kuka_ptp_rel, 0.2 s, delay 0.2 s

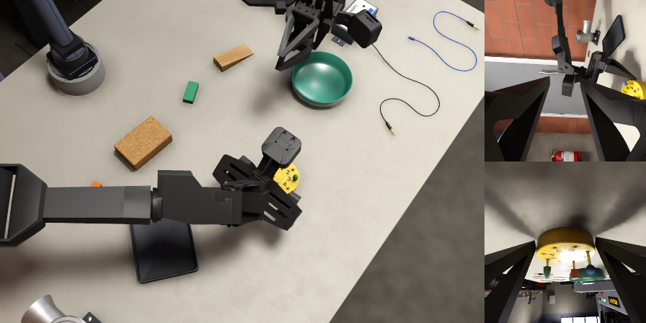R joints 49 60 38 33 59 -59, 428 98 20, -8 61 -79, -99 -12 0, 66. L joints 18 -2 147 120 71 -61, 328 206 182, 29 -96 0, 0 0 -100, 34. Camera 600 -196 807, -28 33 -90, 70 71 4

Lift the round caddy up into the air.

R: PTP_REL {A1 0.05, A2 0.02, A3 -0.05, A4 -0.09, A5 -0.01, A6 0.13}
